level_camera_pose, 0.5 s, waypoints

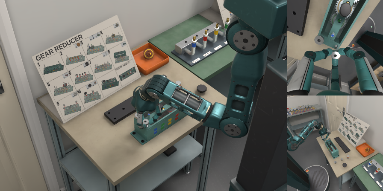R -7 1128 993, -1 100 0, 61 0 -79, 19, tips 0 -17 152, 16 9 152, -16 9 152. Base. Camera 1243, -1 71 71, 100 1 0
R498782498499600500561500421019t500500500i500500500m500500500 B500500500

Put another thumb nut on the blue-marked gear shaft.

R500783501499600500573501432004t500514493i483490490m518489489
